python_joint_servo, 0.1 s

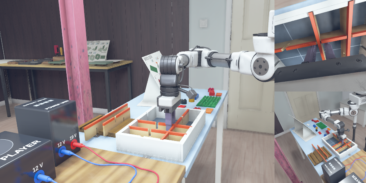R joints 26 90 -87 133 -88 92 -87, 506 226 49, 0 0 -100, -25 97 0, 24. Torso joints 518. Base. Camera 51 938 385, 63 -74 -23, -77 -64 -4
arm.servo_j([0.460, 1.569, -1.526, 2.328, -1.540, 1.604, -1.520])
arm.gripper.move(0.024)
torso.move(0.518)
base.move(0.000, 0.000, 0.000)

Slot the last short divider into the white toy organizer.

arm.servo_j([0.459, 1.580, -1.503, 2.327, -1.516, 1.613, -1.520])
